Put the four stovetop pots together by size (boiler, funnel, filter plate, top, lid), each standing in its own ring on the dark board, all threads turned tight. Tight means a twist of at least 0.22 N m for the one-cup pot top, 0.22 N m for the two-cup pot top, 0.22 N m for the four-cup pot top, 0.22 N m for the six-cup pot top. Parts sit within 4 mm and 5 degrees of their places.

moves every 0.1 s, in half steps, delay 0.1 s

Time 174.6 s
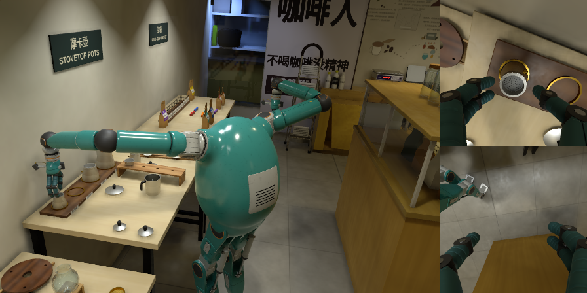C523 R586655724500600500527500596100t500440645i512558646m488558647e638608671 L329695570502600495487505599055t500537646i512465646m488464647e397623547

hold
hold
L516486520t500508500i500491500m500492500
L534474542t500512500i500487500m500488500
L550472565500502500500
L562476581t500507500i500493500m500493500
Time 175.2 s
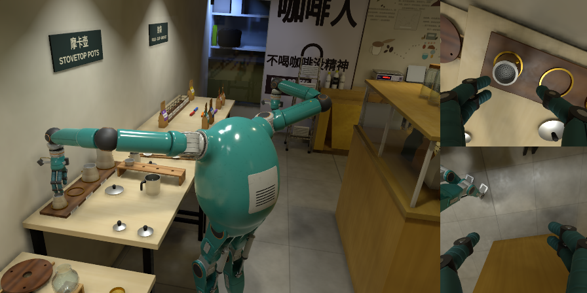C523 R586655724500600500527500596100t500440645i512558646m488558647e638608671 L335691578501600496487505599074t500546646i512455646m488455647e399620544

L567480587500502500500
L567482587502502499500
L567484587502504499500
L569484589500504500500
L566484588500504500500e490494529
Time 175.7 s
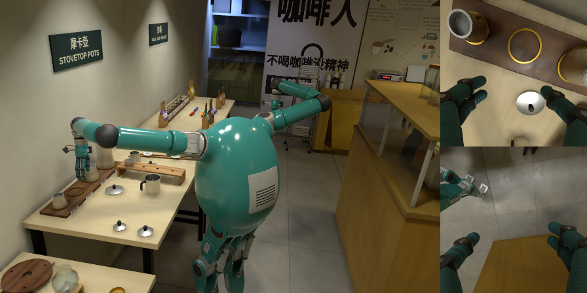C523 R586655724500600500527500596100t500440645i512558646m488558647e638608671 L354686602501600495490505599079t500549646i512452646m488453647e399618546

L567484590502504499500
L567486590502504499500
L569490589502504499500
L567494587500504500500
L566496588500504500500
